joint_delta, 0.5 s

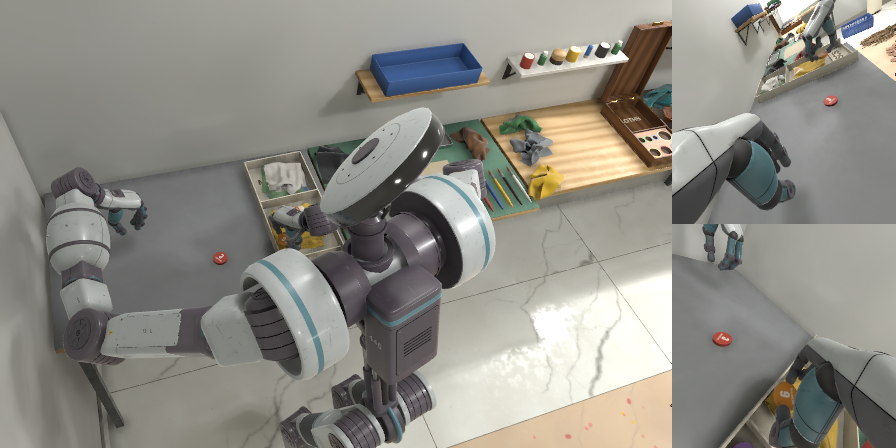R joints 55 51 -78 132 9 -80 79, 493 -104 74, 4 1 -100, 100 5 4, 22, tips 24 29 133, 25 87 135, 8 55 82. L joints 61 39 -39 74 83 -82 -66, 751 280 107, -1 6 -100, -11 99 6, 22, tips 21 -37 153, 30 -79 155, 6 -79 154. Torso joints 522. Base. Camera -381 511 1531, 45 -42 -78, -58 -81 10

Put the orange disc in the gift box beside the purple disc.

R446554473562429490542496t500502499i500496499m500500502 L499499499499500500499501t500500500i500500500m500500500 B500500500
